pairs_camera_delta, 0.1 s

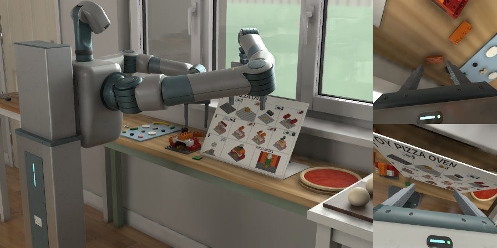R 236 -76 1980, 0 96 27, 81 16 -57, 128. L 46 3 2389, 0 89 46, -100 -1 2, 78. Base. Camera 692, 0 -96 -26

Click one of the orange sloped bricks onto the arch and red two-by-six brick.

R: position x=+0 y=+0 z=+0 rotation rx=-0.1 ry=+0.0 rz=+0.0 | L: position x=+0 y=+6 z=+2 rotation rx=+0.0 ry=+1.1 rz=-0.1 | base forward=+0 left=+0 turn_left=+0.0
